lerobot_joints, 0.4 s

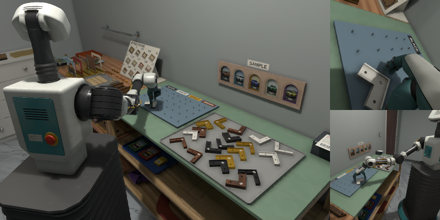R joints 63 -9 39 -4 -57 0, 745 -126 46, 2 2 -100, 99 12 2, 85, tips 15 -4 124, 24 96 125, 6 96 125, -10 41 61, -21 39 56. Torso joints 268. Base. Camera -634 -544 754, 85 21 -47, 21 -98 -6
{"j1.pos": 62.6, "j2.pos": -8.6, "j3.pos": 38.7, "j4.pos": -3.9, "j5.pos": -57.4, "j6.pos": -0.2, "grip.pos": 89, "thumb_x.pos": 15.3, "thumb_y.pos": -4.2, "thumb_z.pos": 123.8, "index_x.pos": 23.8, "index_y.pos": 96.0, "index_z.pos": 125.4, "middle_x.pos": 6.4, "middle_y.pos": 96.1, "middle_z.pos": 125.0, "ring_x.pos": -9.8, "ring_y.pos": 40.5, "ring_z.pos": 61.1, "little_x.pos": -21.5, "little_y.pos": 38.9, "little_z.pos": 56.4, "t1.pos": 267.6, "forward.pos": 0.0, "left.pos": 0.0, "turn_left.pos": 0.0}

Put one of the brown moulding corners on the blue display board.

{"j1.pos": 62.9, "j2.pos": -8.6, "j3.pos": 40.8, "j4.pos": -3.8, "j5.pos": -59.8, "j6.pos": -0.3, "grip.pos": 87, "thumb_x.pos": 15.2, "thumb_y.pos": -2.3, "thumb_z.pos": 123.9, "index_x.pos": 23.9, "index_y.pos": 96.0, "index_z.pos": 125.4, "middle_x.pos": 6.4, "middle_y.pos": 95.8, "middle_z.pos": 125.0, "ring_x.pos": -9.8, "ring_y.pos": 39.2, "ring_z.pos": 64.2, "little_x.pos": -20.7, "little_y.pos": 38.7, "little_z.pos": 59.0, "t1.pos": 267.6, "forward.pos": 0.0, "left.pos": 0.1, "turn_left.pos": 0.0}
